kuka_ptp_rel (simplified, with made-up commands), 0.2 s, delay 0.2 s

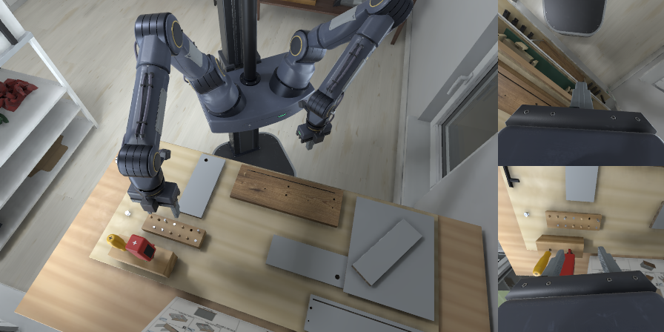R joints 5 26 -24 73 -9 68 6, 502 -458 245, 9 -6 -99, 50 87 -1, 65. L joints 2 38 30 119 -52 49 -114, 369 83 89, 1 -1 -100, 0 100 -1, 0. Torso joints 559. Base. Camera 867 -335 988, -48 17 -86, 36 93 -2

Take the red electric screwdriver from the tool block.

R: PTP_REL {A1 4.81, A2 6.33, A3 0.23, A4 -13.93, A5 2.49, A6 6.37, A7 -0.52}
L: GRIP(0.2)
